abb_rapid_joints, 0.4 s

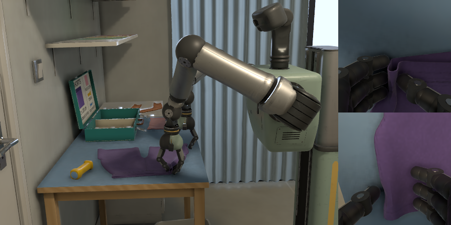R joints 131 70 -137 135 -74 2 150, 377 -340 799, 5 0 -100, 100 0 5, 41, tips 0 -27 144, 23 29 147, 0 31 147, -23 31 147. L joints 123 -9 -125 102 -46 21 15, 444 -78 797, 5 0 -100, 99 -9 5, 9, tips 0 12 142, 23 -15 145, 0 -15 145, -23 -15 145. Torso joints 588. Base. Camera 440 1238 1352, 0 -97 -24, -100 0 -3
T_ROB_R: MoveAbsJ [131.4,69.6,-137.1,135.0,-74.0,1.6,150.2], vmax, fine, tool0;
T_ROB_R: g_MoveTo 40.5;
T_ROB_R: Set_thumb [0.0,-27.4,144.5];
T_ROB_R: Set_index [23.0,28.5,146.5];
T_ROB_R: Set_middle [0.0,30.8,147.2];
T_ROB_R: Set_ring [-23.0,30.7,147.0];
T_ROB_L: MoveAbsJ [122.8,-9.2,-125.0,101.9,-45.8,21.4,14.8], vmax, fine, tool0;
T_ROB_L: g_MoveTo 8.9;
T_ROB_L: Set_thumb [0.0,11.6,141.7];
T_ROB_L: Set_index [23.0,-15.5,145.3];
T_ROB_L: Set_middle [0.0,-14.9,145.3];
T_ROB_L: Set_ring [-23.0,-15.0,145.1];
Set_torso [588.5];
Set_base [0.0,0.0,0.0];

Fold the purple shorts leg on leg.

T_ROB_R: MoveAbsJ [131.2,69.8,-137.2,134.8,-73.8,1.3,150.0], vmax, fine, tool0;
T_ROB_R: g_MoveTo 30.5;
T_ROB_R: Set_thumb [0.0,-27.7,145.2];
T_ROB_R: Set_index [23.0,26.0,146.3];
T_ROB_R: Set_middle [0.0,25.8,146.8];
T_ROB_R: Set_ring [-23.0,26.5,146.6];
T_ROB_L: MoveAbsJ [122.7,-9.3,-125.1,101.5,-45.8,21.4,14.7], vmax, fine, tool0;
T_ROB_L: g_MoveTo 37.7;
T_ROB_L: Set_thumb [0.0,29.0,145.1];
T_ROB_L: Set_index [23.0,-26.9,146.9];
T_ROB_L: Set_middle [0.0,-27.2,146.8];
T_ROB_L: Set_ring [-23.0,-27.3,146.6];
